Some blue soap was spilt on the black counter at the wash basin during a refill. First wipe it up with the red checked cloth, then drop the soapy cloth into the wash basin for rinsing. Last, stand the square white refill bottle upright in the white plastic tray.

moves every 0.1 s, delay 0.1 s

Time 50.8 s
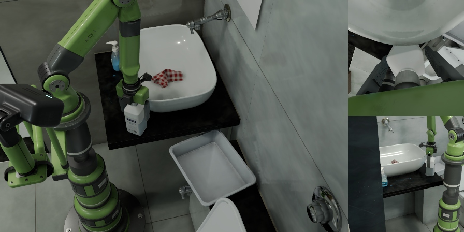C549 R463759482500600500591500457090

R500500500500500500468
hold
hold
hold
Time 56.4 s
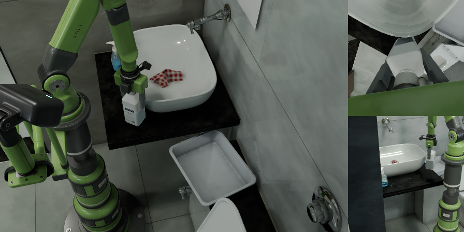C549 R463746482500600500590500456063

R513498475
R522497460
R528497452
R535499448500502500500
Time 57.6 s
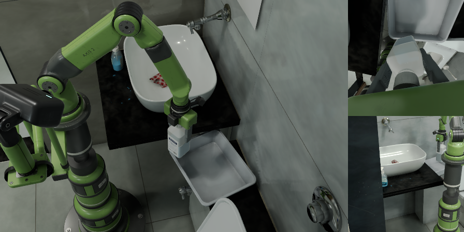C549 R508753450499600500570501428063

R555527497500518499500
R546537498499515499500
R536547498499511499500
R522555499500506500500
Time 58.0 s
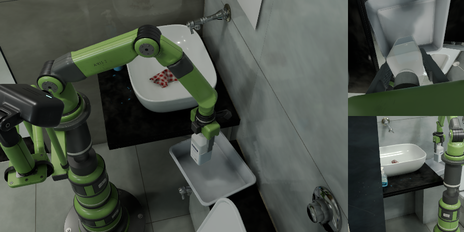C549 R528765449500600500552500414063

R511557500
R504549500
R501537500500500499500
R501523500
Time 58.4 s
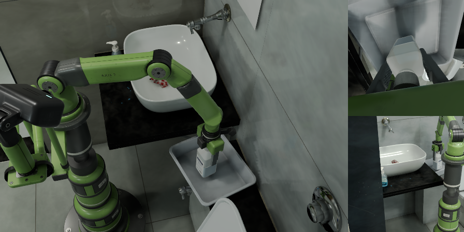C549 R532786449499600500549500413063

R500515500
hold
hold
hold
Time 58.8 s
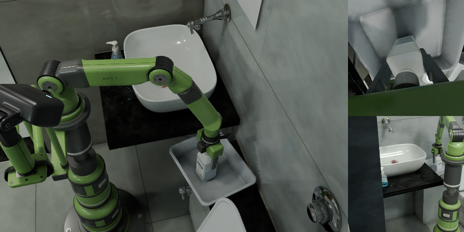C549 R532791449500600500549500413063

R500499500
hold
hold
hold
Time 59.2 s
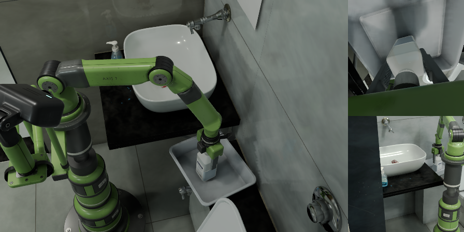C549 R532791449500600500549500413063

R500500500500500500529
hold
hold
hold
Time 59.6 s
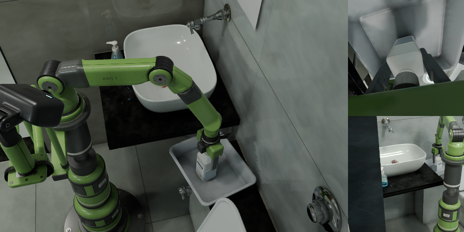C549 R532791449500600500549500413071

hold
hold
R500496500
R500487500
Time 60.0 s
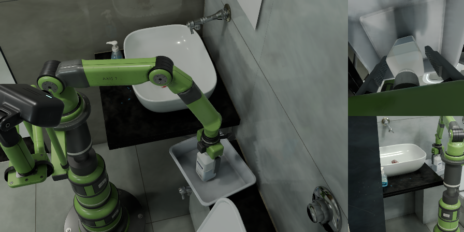C549 R532791449500600500549500413092

R500473501
R500458501
R498448500
R495444498
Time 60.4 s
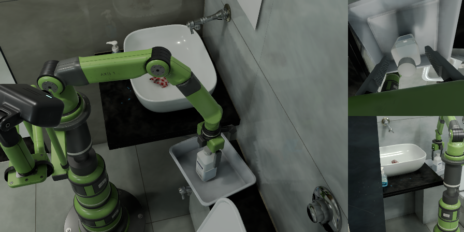C549 R532779449501600500549500413092

R490445497
R483449496
R480458496
R483470496
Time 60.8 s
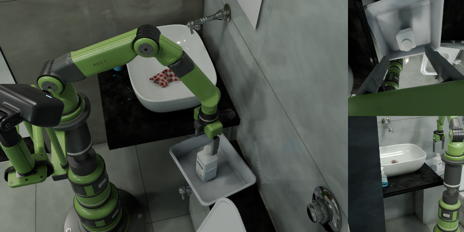C549 R528758448501600500549500413092

R489481497
hold
R499498500
hold
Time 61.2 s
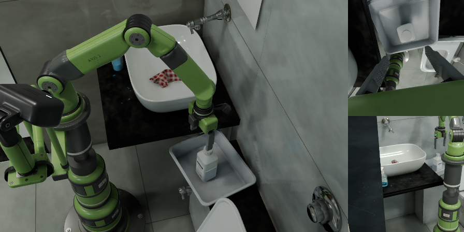C549 R524752447500600500549500413092

hold
R500500500
hold
hold
